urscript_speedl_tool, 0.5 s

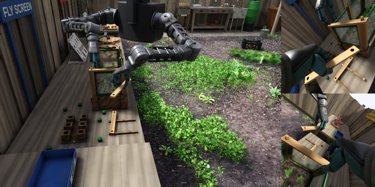R -264 426 1178, 1 100 -1, 16 -1 -99, 45, tips 15 17 124, 23 77 125, 6 76 125, -10 41 65. L -96 482 982, -1 100 -1, 95 0 -31, 20, tips 15 -30 124, 24 -65 125, 6 -65 125, -10 -42 56. Base. Camera 1481, 1 47 88, 100 -2 0

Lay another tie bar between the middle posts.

speedl(in_tool([-0.226, -0.005, 0.029, 0.01, -0.01, 0.00]), a=5) # right
rq_move(135) # right
set_thumb([0.000, 0.000, 0.000]) # right
set_index([0.000, 0.000, 0.000]) # right
set_middle([0.000, 0.000, 0.000]) # right
set_ring([0.000, 0.000, 0.000]) # right
speedl(in_tool([0.142, -0.106, -0.112, 0.00, 0.00, 0.53]), a=5) # left
rq_move(241) # left
set_thumb([0.000, 0.000, 0.000]) # left
set_index([0.000, 0.000, 0.000]) # left
set_middle([0.000, 0.000, 0.000]) # left
set_ring([0.000, 0.000, 0.000]) # left
set_base([0.000, 0.000, 0.000])
